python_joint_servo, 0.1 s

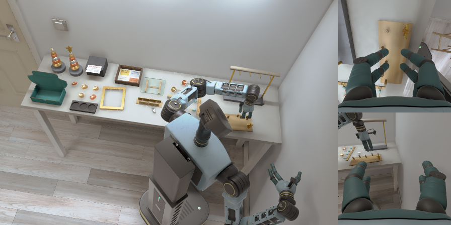R joints -16 22 68 144 -76 93 -116, 332 -331 272, 76 56 -34, 59 -81 0, 112, tips 19 -66 131, 19 66 131, -19 66 131, -19 -66 131. L joints 70 21 -63 86 68 -105 111, 514 68 117, 5 -2 -100, -60 -80 -1, 24, tips 19 20 131, 19 -20 131, -19 -20 131, -19 20 131. Torso joints 695. Base. Camera -495 -352 1608, 37 39 -85, 79 -61 6
right.servo_j([-0.277, 0.389, 1.194, 2.509, -1.333, 1.616, -2.029])
right.gripper.move(0.112)
right.move_thumb(0.019, -0.066, 0.131)
right.move_index(0.019, 0.066, 0.131)
right.move_middle(-0.019, 0.066, 0.131)
right.move_ring(-0.019, -0.066, 0.131)
left.servo_j([1.230, 0.361, -1.104, 1.509, 1.184, -1.826, 1.937])
left.gripper.move(0.024)
left.move_thumb(0.019, 0.020, 0.131)
left.move_index(0.019, -0.020, 0.131)
left.move_middle(-0.019, -0.020, 0.131)
left.move_ring(-0.019, 0.020, 0.131)
torso.move(0.695)
base.move(0.000, 0.000, 0.000)

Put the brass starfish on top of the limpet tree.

right.servo_j([-0.277, 0.389, 1.196, 2.509, -1.331, 1.617, -2.029])
left.servo_j([1.261, 0.160, -1.166, 1.229, 1.155, -1.779, 1.802])
left.move_ring(-0.019, 0.021, 0.131)
